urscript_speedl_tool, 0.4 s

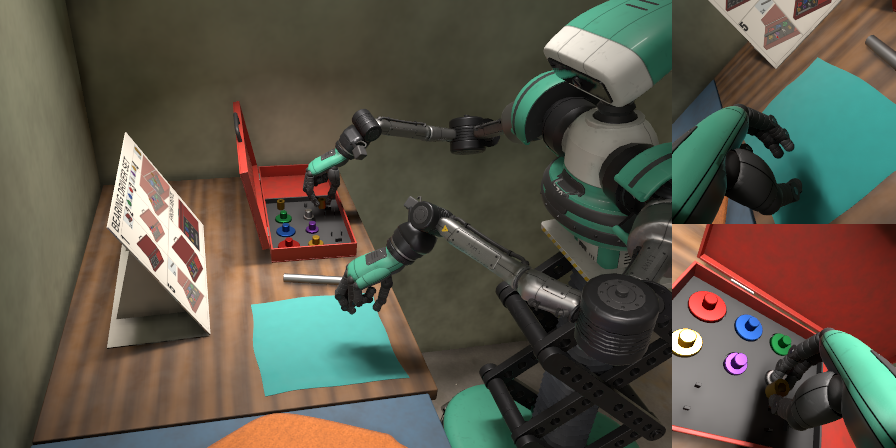R -14 738 1353, 1 100 0, -100 1 0, 10, tips 15 34 124, 24 60 126, 6 58 124, -10 43 55, -22 42 51. L 73 716 907, 0 100 0, 100 0 2, 31, tips 14 -24 124, 24 -69 125, 6 -70 125, -10 -40 66, -21 -39 60. Base. Camera 810, 1 51 86, 100 -3 0

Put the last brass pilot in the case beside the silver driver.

speedl(in_tool([-0.138, 0.081, 0.006, -0.01, 0.01, 0.37]), a=5) # right
rq_move(255) # right
set_thumb([0.003, 0.001, 0.000]) # right
set_index([0.001, -0.003, -0.001]) # right
set_middle([0.001, 0.003, 0.004]) # right
set_ring([0.000, 0.000, 0.000]) # right
set_little([0.000, 0.000, 0.000]) # right
speedl(in_tool([0.000, 0.000, 0.000, 0.00, 0.00, 0.00]), a=5) # left
rq_move(174) # left
set_thumb([0.000, 0.000, 0.000]) # left
set_index([0.000, 0.000, 0.000]) # left
set_middle([0.000, 0.000, 0.000]) # left
set_ring([0.000, 0.000, 0.000]) # left
set_little([0.000, 0.000, 0.000]) # left
set_base([0.000, 0.000, 0.000])
